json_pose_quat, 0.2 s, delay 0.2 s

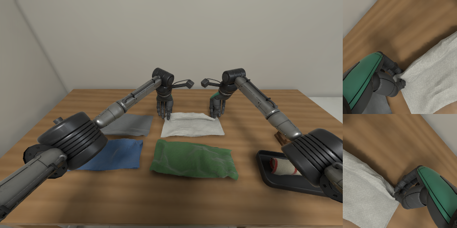R 636 -210 889, -36 0 -93, 93 7 -36, 0, tips 16 43 123, 21 56 126, 4 53 125, -13 51 122, -28 53 109. L 624 14 891, -36 0 -93, -93 2 36, 0, tips 14 -39 123, 22 -52 125, 4 -51 125, -13 -49 122, -28 -52 109. Base. Head 0 35. Camera 129 0 1337, 76 0 -65, 0 -100 0
{"right": {"position": [0.636, -0.210, 0.889], "rotation": [0.132, -0.671, -0.719, 0.126], "gripper": 0.000, "thumb": [0.016, 0.043, 0.123], "index": [0.021, 0.056, 0.126], "middle": [0.004, 0.053, 0.125], "ring": [-0.013, 0.051, 0.122], "little": [-0.028, 0.053, 0.109]}, "left": {"position": [0.624, 0.014, 0.891], "rotation": [0.130, 0.689, -0.701, -0.129], "gripper": 0.000, "thumb": [0.014, -0.039, 0.123], "index": [0.022, -0.052, 0.125], "middle": [0.004, -0.051, 0.125], "ring": [-0.013, -0.049, 0.122], "little": [-0.028, -0.052, 0.109]}, "base": [0.000, 0.000, 0.000], "head": [0.000, 0.618]}

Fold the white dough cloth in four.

{"right": {"position": [0.638, -0.209, 0.889], "rotation": [0.105, -0.676, -0.722, 0.101], "gripper": 0.028, "thumb": [0.015, 0.025, 0.124], "index": [0.021, 0.067, 0.125], "middle": [0.004, 0.068, 0.125], "ring": [-0.013, 0.068, 0.121], "little": [-0.028, 0.068, 0.109]}, "left": {"position": [0.625, 0.015, 0.889], "rotation": [0.105, 0.693, -0.705, -0.106], "gripper": 0.028, "thumb": [0.015, -0.026, 0.125], "index": [0.021, -0.068, 0.125], "middle": [0.004, -0.069, 0.125], "ring": [-0.013, -0.068, 0.122], "little": [-0.027, -0.070, 0.109]}, "head": [0.002, 0.618]}
